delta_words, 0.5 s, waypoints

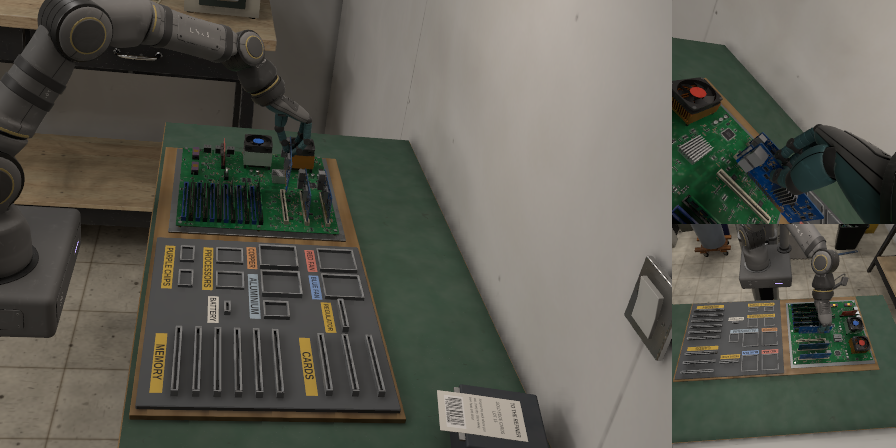R 0 656 1415, 0 100 0, 99 0 12, 0, tips 13 34 104, 21 45 105, 4 44 105. Base. Camera 798, 7 49 87, 99 -13 0

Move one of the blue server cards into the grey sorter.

R right 18 down 3 near 91 open 1t501509497i498496498m501496498 B500500500
